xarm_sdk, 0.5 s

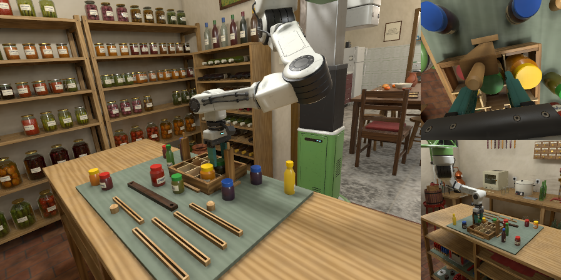R 577 -92 98, 0 0 -100, 100 -1 0, 52. Base. Camera 1138 503 430, -63 -72 -29, -73 68 -9
arm.set_servo_cartesian([577.3, -91.9, 97.8, 179.8, -0.2, 89.4])
arm.set_gripper_position(466)
base.move(0.0, 0.0, 0.0)

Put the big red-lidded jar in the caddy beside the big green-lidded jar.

arm.set_servo_cartesian([581.2, -96.1, 123.0, 179.7, -0.2, 89.5])
arm.set_gripper_position(538)
base.move(0.1, 0.0, 0.0)
